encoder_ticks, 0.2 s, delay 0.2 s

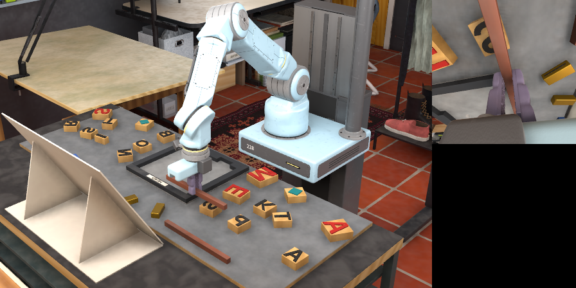R joints -3 45 22 84 -36 64 -77, 625 165 72, 0 1 -100, 100 0 0, 11. Torso joints 499. Base. Camera 1501 1131 855, -62 -64 -45, -71 70 -1
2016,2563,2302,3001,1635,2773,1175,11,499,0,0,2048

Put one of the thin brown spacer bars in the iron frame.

2164,2465,2316,3207,1671,2649,1128,0,499,0,0,2048
